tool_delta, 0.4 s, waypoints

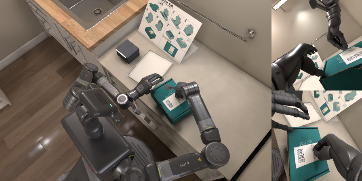R 145 1098 511, -16 97 -18, 12 20 97, 0, tips 14 43 122, 21 50 125, 4 49 125, -12 50 122, -28 53 109. L 32 1077 577, 68 57 46, -47 82 -32, 83, tips 16 1 125, 21 -97 126, 4 -96 126, -13 -96 122, -27 -96 107. Base. Camera 1979, -8 89 45, 100 9 0

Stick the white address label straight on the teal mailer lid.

R517488520497497502500t500509495i500495498m500498499r500500500l500501500 L408463536495501500513t498515496i500491498m500491499r500489499l499491495 B499500500
